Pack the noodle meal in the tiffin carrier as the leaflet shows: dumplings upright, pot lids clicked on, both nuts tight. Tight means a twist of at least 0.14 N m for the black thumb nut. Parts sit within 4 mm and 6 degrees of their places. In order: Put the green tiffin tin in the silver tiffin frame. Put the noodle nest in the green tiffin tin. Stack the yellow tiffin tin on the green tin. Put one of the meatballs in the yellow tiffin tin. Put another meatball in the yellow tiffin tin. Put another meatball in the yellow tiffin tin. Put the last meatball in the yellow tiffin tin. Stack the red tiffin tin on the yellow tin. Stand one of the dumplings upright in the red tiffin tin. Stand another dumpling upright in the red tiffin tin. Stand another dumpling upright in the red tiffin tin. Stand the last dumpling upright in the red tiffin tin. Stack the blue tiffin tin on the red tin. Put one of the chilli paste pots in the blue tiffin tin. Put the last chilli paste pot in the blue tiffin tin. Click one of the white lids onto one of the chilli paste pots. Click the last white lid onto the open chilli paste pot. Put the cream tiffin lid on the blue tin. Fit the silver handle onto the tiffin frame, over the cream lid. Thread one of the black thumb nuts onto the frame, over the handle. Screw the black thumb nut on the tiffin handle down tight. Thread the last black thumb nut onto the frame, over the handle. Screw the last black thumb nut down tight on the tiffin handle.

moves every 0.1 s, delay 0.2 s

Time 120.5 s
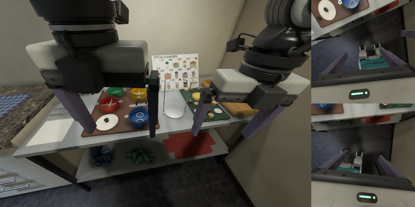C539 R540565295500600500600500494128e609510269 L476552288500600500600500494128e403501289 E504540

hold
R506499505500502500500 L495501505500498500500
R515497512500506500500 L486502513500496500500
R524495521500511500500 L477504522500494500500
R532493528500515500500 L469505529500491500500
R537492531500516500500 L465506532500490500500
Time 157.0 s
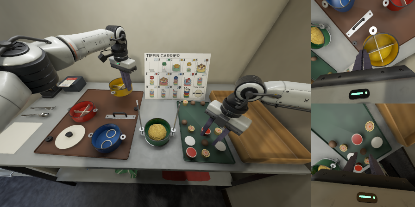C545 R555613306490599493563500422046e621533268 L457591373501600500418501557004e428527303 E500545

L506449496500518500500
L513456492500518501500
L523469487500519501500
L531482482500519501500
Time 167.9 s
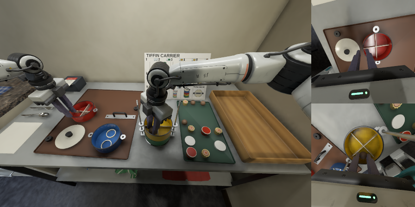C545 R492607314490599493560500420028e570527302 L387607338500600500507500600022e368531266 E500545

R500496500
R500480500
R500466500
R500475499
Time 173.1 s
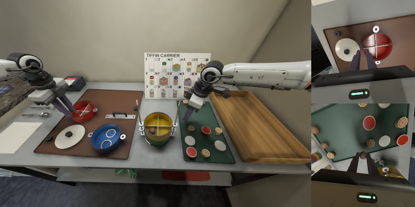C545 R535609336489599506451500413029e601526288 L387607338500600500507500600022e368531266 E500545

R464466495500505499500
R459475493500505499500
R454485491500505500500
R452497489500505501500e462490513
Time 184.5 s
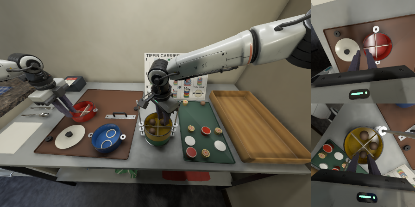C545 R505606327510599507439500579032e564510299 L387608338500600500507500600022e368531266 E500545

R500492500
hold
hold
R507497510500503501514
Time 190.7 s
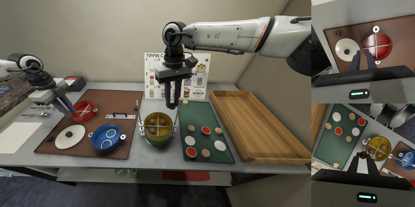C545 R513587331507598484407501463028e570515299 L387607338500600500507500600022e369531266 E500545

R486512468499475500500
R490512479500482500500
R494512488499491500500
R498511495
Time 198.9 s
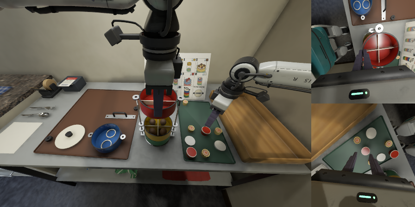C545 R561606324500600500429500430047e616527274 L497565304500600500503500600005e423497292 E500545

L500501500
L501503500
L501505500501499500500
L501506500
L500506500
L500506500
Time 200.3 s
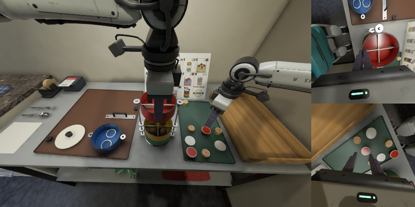C545 R561606324500600500429500430047e616527274 L498570304500600500502500600005e423499293 E500545

L500542500e502514508
L500539500e502513507
L500530500e502512506
L500518500e501508504
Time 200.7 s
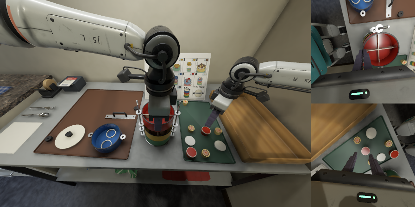C545 R561606324500600500429500430047e616527274 L498587304500600500502500600005e424505296 E500545

L500508500e500502501
hold
hold
hold
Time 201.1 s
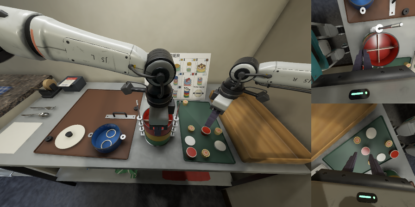C545 R561606324500600500429500430047e616527274 L498595304500600500502500600005e425509298 E500545

L500500500500500500513
hold
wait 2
L500497500
L500484500
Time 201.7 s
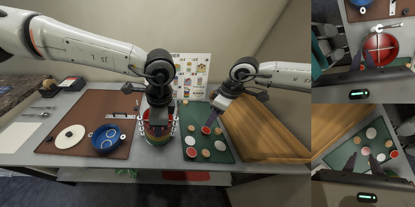C545 R561606324500600500429500430047e616527274 L498595304500600500502500600018e425509298 E500545

L500472501
L500479500
L500493500
hold
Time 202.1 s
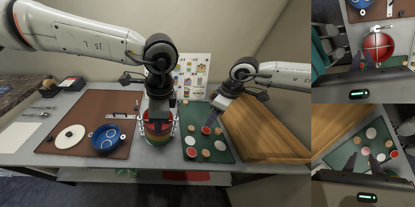C545 R561606324500600500429500430047e616527274 L498587304501600501502499600018e424506297 E500545

hold
R484506500 L484495497500500500504
R469513501 L466490494
R462514502e477498524 L453490493500501500500
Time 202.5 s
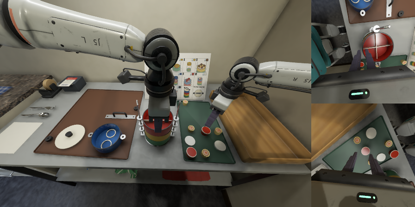C545 R560607324500600500429500430047e616527274 L497586304500600500502500600018e424505296 E500545

R465513501e477498522 L448494492
R476509501e484502515 L447502492499501500500
R486506500 L447510493499501500500
R493503500 L448517494499501501500
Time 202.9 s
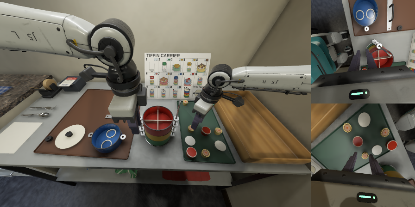C545 R545613325501600499429500430047e607527284 L476582301501600501503499600022e405505290 E500545

R497501500 L449521495500502501500e458518472
L449522495e461519468
L451522495500501501500
L456521495499501501500
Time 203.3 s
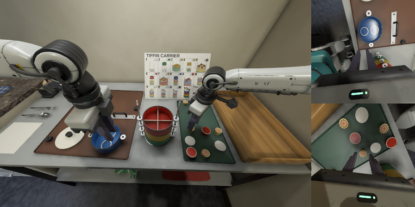C545 R542614325500600500429500430047e604528287 L453590298501600501505499600022e383512278 E500545

L463517496
L475511497
L486506499
L494503500
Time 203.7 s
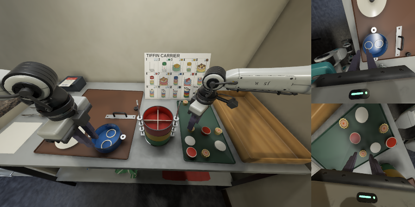C545 R542614325500600500429500430047e604528287 L435599296501600500506500600022e369522263 E500545

L498501500
L499500500
hold
hold
R500508500
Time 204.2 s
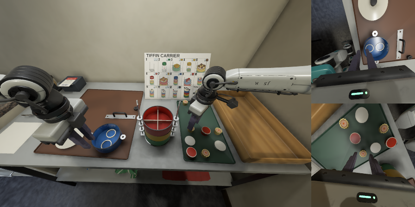C545 R542614325500600500429500430047e604528287 L432600296500600500506500600022e366525260 E500545

R500516501
R499519501
R499516500
R500509500
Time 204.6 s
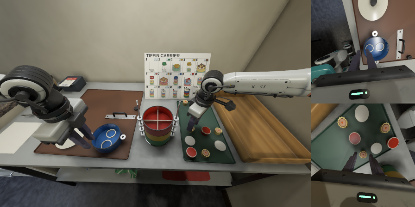C545 R542618325500600500429500430047e604529287 L432600296500600500506500600022e366524260 E500545

hold
R500500500
hold
R500500500500500500484
hold
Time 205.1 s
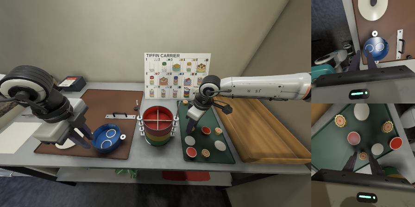C545 R542622325500600500429500430047e603531288 L432600296500600500506500600022e366524260 E500545

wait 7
R500500500500500500497
R500500500500500500497
hold
hold
hold
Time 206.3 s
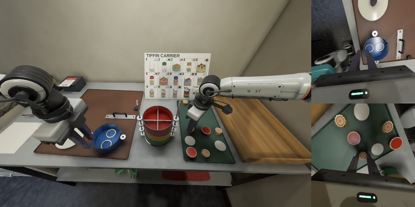C545 R542622325500600500429500430029e603531288 L432600296500600500506500600022e366524260 E500545

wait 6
R500497500
R500493500
R497487497
R494481493
R487472486
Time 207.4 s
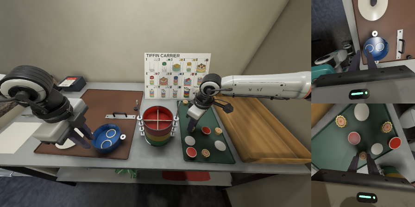C545 R542620325500600500429500430029e603531288 L432600296500600500506500600022e366524260 E500545

R479465479
R476463476e492477501
R476463475
R476463475
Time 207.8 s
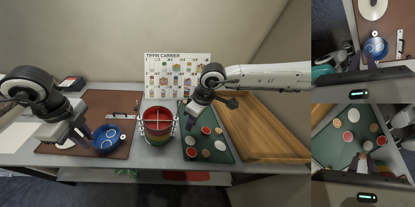C545 R535606318500600500429500430029e603525287 L432600296500600500506500600022e366524260 E500545

R475463476
R472463478
R470465484
R466473500
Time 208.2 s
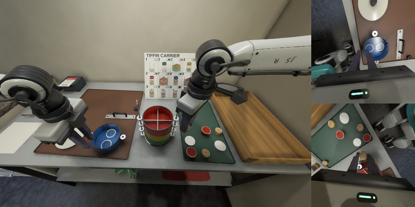C545 R524589307500600500429500430029e597515288 L432600296500600500506500600022e366524260 E500545

R464483515
R470496521
R480506519e478501509
R490510513
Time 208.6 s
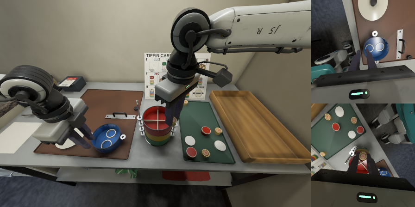C545 R509579309500600500429500430029e584508293 L432600296500600500506500600022e367524260 E500545

R496509506
R498506502
R499503501
hold
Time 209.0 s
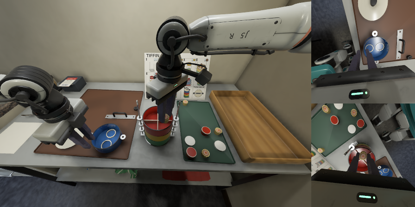C545 R505583313500600499429500430029e577510296 L432600296500600500506500600022e366524260 E500545

hold
hold
R500507500
R499515500
R499523500
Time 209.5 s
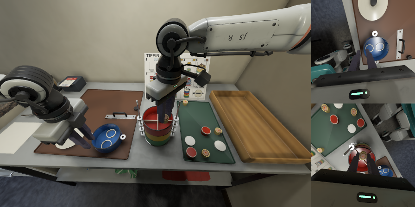C545 R505583313500600500429500430029e577510296 L432600296500600500506500600022e366524260 E500545

R500527500
R500521500
R500510500
R500503500
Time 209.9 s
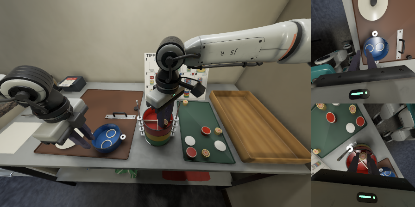C545 R504593313500600499429500430029e577514298 L432600296500600500506500600022e366524260 E500545

hold
hold
R500500501500500500504
hold
R500500500
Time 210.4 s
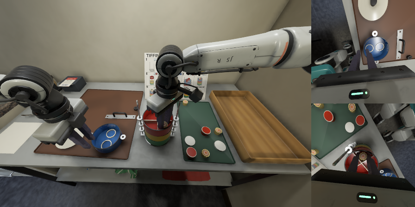C545 R504596313500600500429500430029e577516298 L432600296500600500506500600022e366524260 E500545

hold
hold
hold
R500490500
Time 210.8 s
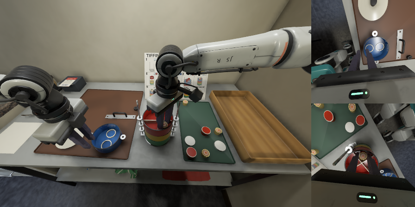C545 R504596314500600500429500430033e577516298 L432600296500600500506500600022e366524260 E500545

R500473500
R500472500
R500486499
hold
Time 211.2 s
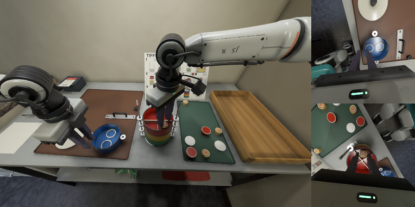C545 R504588314500600500429500430033e577513297 L432600296500600500506500600022e366524260 E500545

R500500500500500500500
hold
R501498494500500500514
R504493482
R513494472
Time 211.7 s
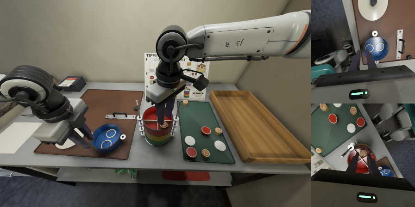C545 R504586313500600500429500430033e577512296 L432600296500600500506500600022e366524260 E500545

R526501467e528494486
R536513472
R542524482
R544531490
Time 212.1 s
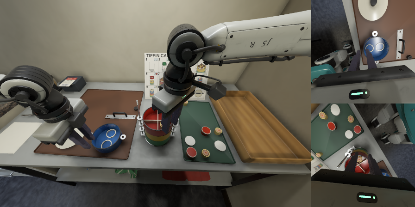C545 R510585302500600500429500430047e585509293 L432600296500600500506500600022e366524260 E500545

R544533494
R543534494
R544534494e535520474
R539530495
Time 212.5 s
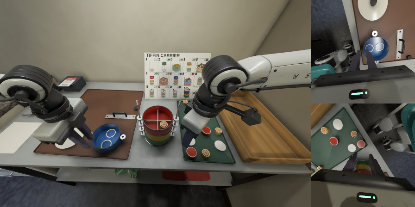C545 R529597297499600500429500430047e603517285 L432600296501600500506500600022e366524260 E500545

R531523496
R522516497
R514510499
R508506500
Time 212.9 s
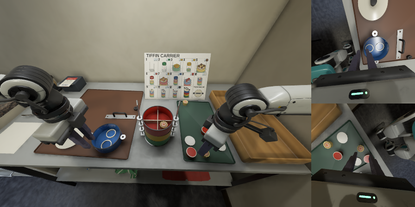C545 R546611294499600500429499430047e617526273 L432600296501600500506500600022e366524260 E500545

R503503500
R501501500
hold
hold
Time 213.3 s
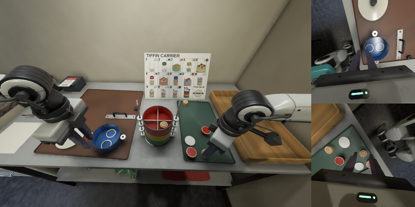C545 R551614294500600500429500430047e619528270 L432600296500600500506500600022e366524260 E500545

R500508500
R500516500
R500518500
R500516500
R500509500
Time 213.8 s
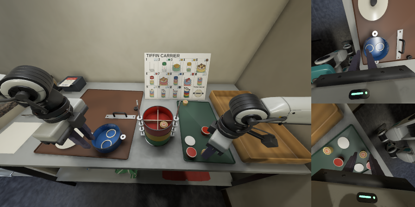C545 R551618294500600500429500430047e619530271 L432600296500600500506500600022e366524260 E500545

hold
hold
R500500500501500500485
hold
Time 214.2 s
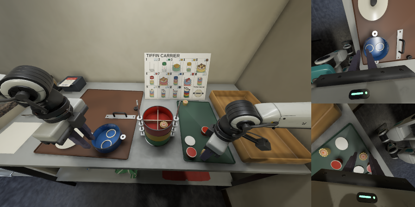C545 R551622294500600500429500430047e619532272 L432600296500600500506500600022e366524260 E500545

R500500500500500500500
hold
hold
hold
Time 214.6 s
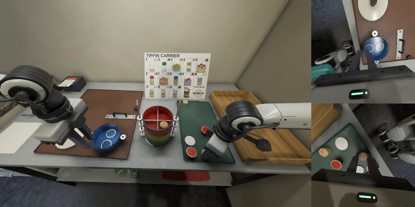C545 R551622294500600500429500430032e619532271 L432600296500600500506500600022e366524260 E500545

hold
R500500500500500500497
R500500500500500500497
hold
R500500500500500500497
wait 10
R500497500
R500493500
R500482500e500490497
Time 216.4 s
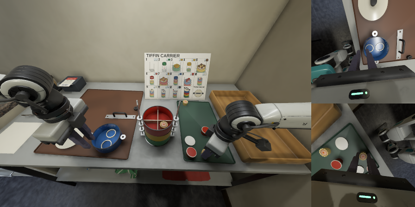C545 R551622294500600500429500430029e619532271 L432600296500600500506500600022e366524260 E500545

R497472500e500485497
R486464502e491482507
R473459504e482477518
R465459506e473473524
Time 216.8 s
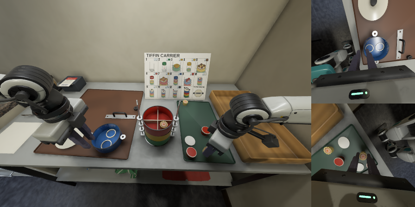C545 R550614294500600500429500430029e619528270 L432600296500600500506500600022e366524260 E500545

R461462506
R460464507
R459465508
R458468514
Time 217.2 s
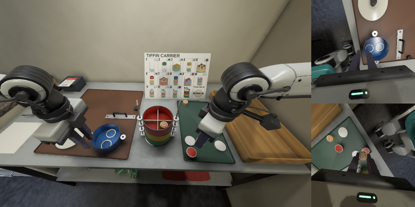C545 R536596296500600500429501430029e608517280 L432600296500600500506500600022e366524260 E500545

R457474520
R457482527
R459489533
R461495537e458499515
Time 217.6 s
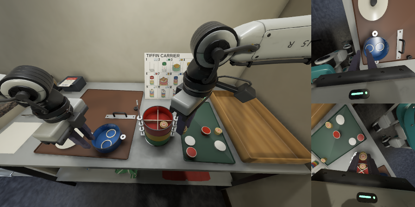C545 R517582303501600500429500430029e590508289 L432600296500600500506500600022e366524260 E500545

R463499539e458502513
R469504535e464507511
R476509529e471509508
R486511518
